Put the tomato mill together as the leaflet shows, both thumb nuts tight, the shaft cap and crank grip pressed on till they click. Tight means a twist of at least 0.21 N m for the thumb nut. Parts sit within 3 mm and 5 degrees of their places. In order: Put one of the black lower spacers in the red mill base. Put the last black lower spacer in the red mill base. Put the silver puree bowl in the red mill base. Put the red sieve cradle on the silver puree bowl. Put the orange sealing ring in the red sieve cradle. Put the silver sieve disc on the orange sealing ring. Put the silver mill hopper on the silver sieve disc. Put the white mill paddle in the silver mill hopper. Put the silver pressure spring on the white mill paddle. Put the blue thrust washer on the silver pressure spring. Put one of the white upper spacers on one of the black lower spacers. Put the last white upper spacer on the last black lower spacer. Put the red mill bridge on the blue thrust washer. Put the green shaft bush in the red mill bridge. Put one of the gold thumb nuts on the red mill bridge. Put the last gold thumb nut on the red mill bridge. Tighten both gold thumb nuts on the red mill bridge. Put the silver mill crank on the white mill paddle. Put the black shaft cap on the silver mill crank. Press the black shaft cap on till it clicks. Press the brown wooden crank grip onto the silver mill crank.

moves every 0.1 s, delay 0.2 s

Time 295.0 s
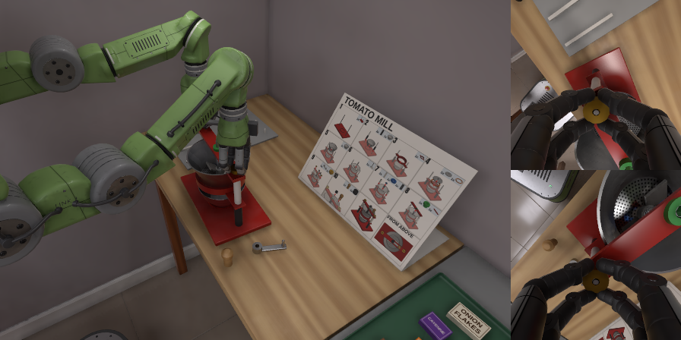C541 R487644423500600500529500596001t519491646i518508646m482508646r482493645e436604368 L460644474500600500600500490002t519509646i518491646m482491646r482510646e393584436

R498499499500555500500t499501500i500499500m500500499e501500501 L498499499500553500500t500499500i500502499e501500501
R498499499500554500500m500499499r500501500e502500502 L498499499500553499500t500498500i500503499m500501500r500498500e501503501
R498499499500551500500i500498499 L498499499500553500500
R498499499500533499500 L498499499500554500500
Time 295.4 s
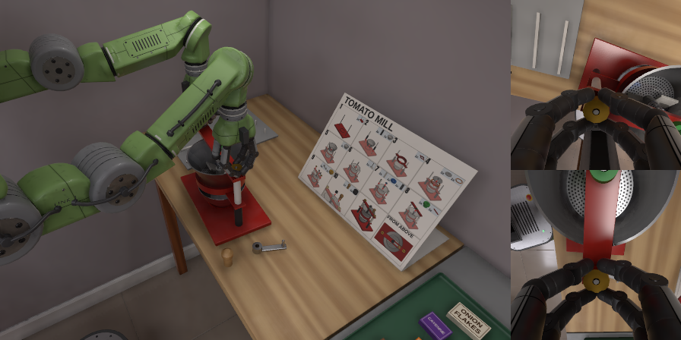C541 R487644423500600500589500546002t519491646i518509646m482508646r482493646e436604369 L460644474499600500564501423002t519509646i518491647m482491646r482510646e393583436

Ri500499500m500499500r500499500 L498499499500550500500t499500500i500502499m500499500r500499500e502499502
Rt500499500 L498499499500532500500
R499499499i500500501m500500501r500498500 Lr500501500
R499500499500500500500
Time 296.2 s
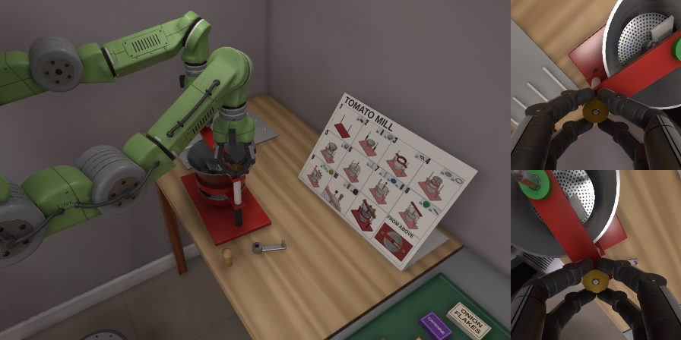C541 R487644423501600500600499499003t519490646i518509646m482508646r482492645e436605369 L460644474500600500483500402002t519509646i518491647m482490646r482510646e393583436

R498501499500473500500t500492501i500509501m500509501r500490502 L498500499500473500500t500509500i500492500m500493500r500507500
R498500499500457500500i500508501r500491501 L498500499500456500500i500492500m500493501
R499498499500448500500i500506500r500495500 L498499500500448500500i500493500r500504501
R499498500500446500500t500499500i500502500 L498499500500447500500i500497500
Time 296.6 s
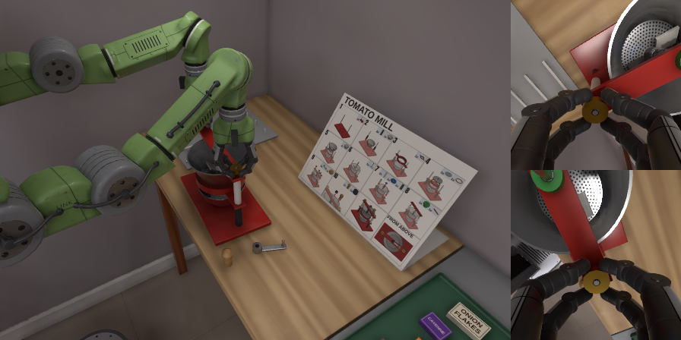C541 R487644423500600500598500518012t519485646i518514646m482514646r482487646e436605369 L460644474499600500502500400011t519514646i518487646m482486646r482514646e393584436

R499499500500447500500 L498499500500447500500
R499499500500447500500 L498500499500447500500i500501500
R499499499500447500500 L498499499501447500500
R499499499500447500500 L498499499501446500500
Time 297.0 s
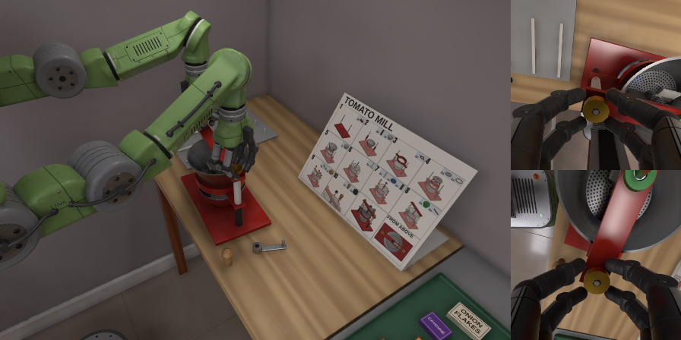C541 R487644423500600500557500582020t519482647i518518647m482517647r482482646e435602368 L460644474499600500571500430021t519518646i518481646m482482647r482518647e393587436

R498499499500447500500 L498499499500446500500
R498499499500446500500 L499500499500447500500
R499499500500446500500 L499499500500447500500
R499499500500447500500 L498499500500446500500
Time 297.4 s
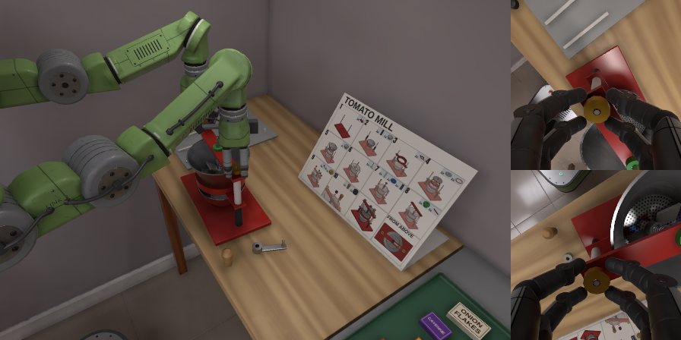C541 R487644423500600501483499598020t519482647i518518647m482518647r482482646e435598367 L460644474499600500600501502020t519518646i518482646m482482647r482518647e393591436

R499499500500447500500e500487500 L498499500500446500500
R498499499500446500500 L498499499500447500500
R498498499500446499500 L499499499501447500500
R499499499500447499500 L498499499501447500500
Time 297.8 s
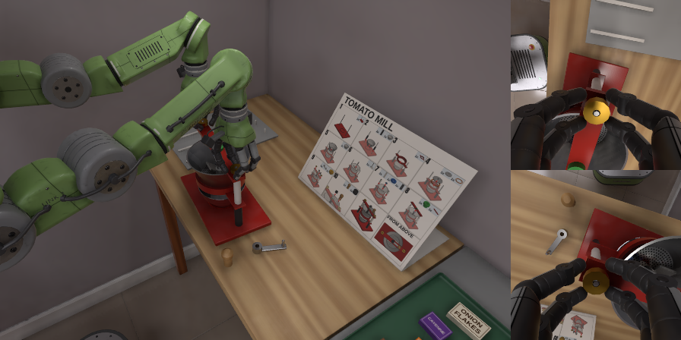C541 R487644423499600500418499557020t519482647i518518647m482518647r482482646e434594367 L460644474500600499569501572020t519518646i518482646m482482647r482518647e394594437

R499499500500447500500 L498498499500447500500
R499499500500447500500e502499502 L498499499500446500500e502499502
R499499500500447500500 L499500500500446500500
R498500499500447500500e501503502 L499499500500447499500e502498502
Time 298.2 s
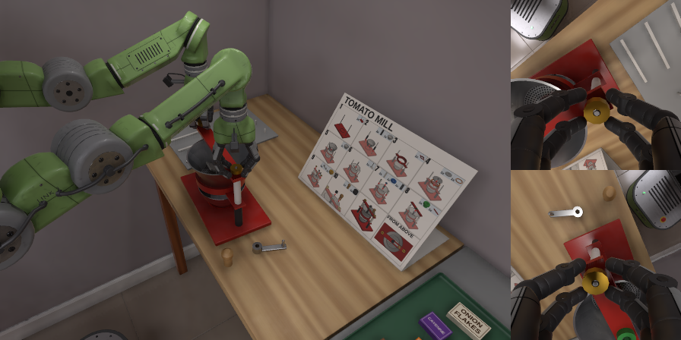C541 R487644423499600500402499481020t519482647i518518647m482518647r482482646e434590366 L460644474500600500498500600020t519518646i518482646m482482647r482518647e394596436

R498499499500446500500 L498499500500447499500
R498499499500446500500 L497499499500446500500
R499499499500447500500 L498499499500446500500
R499499500500447500500 L499499499500447500500
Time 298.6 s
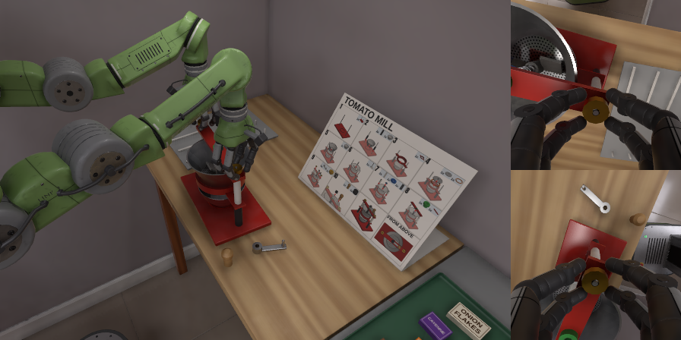C541 R487644423499600499444499417020t519482647i518518647m482518647r482482646e434590367 L460644474500600500427500569020t519518646i518482646m482482647r482518647e394596437

R499499500501446500500e502510502 L498499499500447500500e502499501
R498499499501446500500 L498499499500447500500
R498500499500447500500 L498499499500447500500
R499498500500447499500e501500502 L498499500500446499500e502499501
